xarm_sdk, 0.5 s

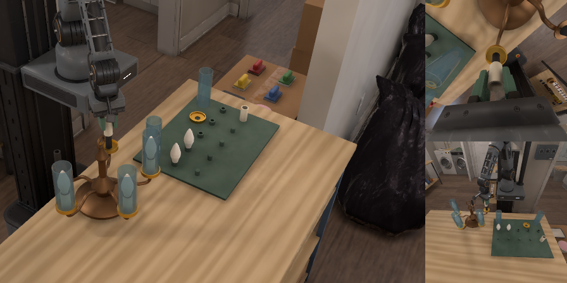R 339 -193 186, 1 0 -100, -57 -82 0, 26. Base. Camera 1191 -1239 1259, -33 69 -64, 87 49 9
arm.set_servo_cartesian([339.1, -192.7, 186.2, -179.9, -0.3, -34.8])
arm.set_gripper_position(234)
base.move(0.0, 0.0, 0.0)

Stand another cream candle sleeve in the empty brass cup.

arm.set_servo_cartesian([339.0, -192.7, 169.4, -179.9, -0.4, -34.8])
arm.set_gripper_position(195)
